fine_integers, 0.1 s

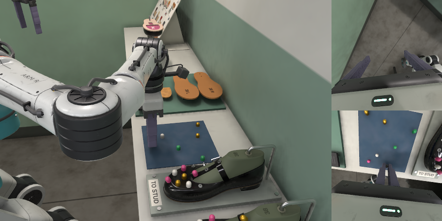R 339 -412 29, 0 0 -100, -66 -76 0, 10. L 484 471 139, 0 0 -100, 0 -100 0, 128. Camera -99 -832 522, 64 54 -55, 64 -76 0
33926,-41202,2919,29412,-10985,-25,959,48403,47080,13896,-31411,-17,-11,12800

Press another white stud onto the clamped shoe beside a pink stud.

33680,-43065,4831,29044,-10851,-202,0,48396,47089,13894,-31412,-33,-14,12800
